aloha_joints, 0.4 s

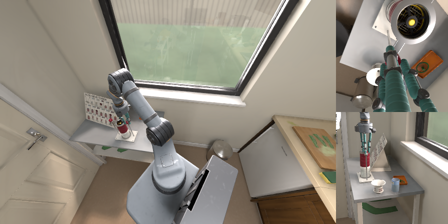R joints 38 -32 47 95 -11 44 -119, 586 -140 249, 0 1 -100, 98 18 0, 29. Torso joints 937. Base. Camera -13 106 989, 40 -54 -75, -80 -60 0
[0.668, -0.557, 0.816, 1.659, -0.192, 0.776, -2.074, 0.22, 0.937, 0.000, 0.000, 0.000]

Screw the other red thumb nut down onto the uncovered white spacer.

[0.589, -0.450, 0.797, 1.705, -0.185, 0.742, -1.188, 0.18, 0.937, 0.000, 0.000, 0.000]
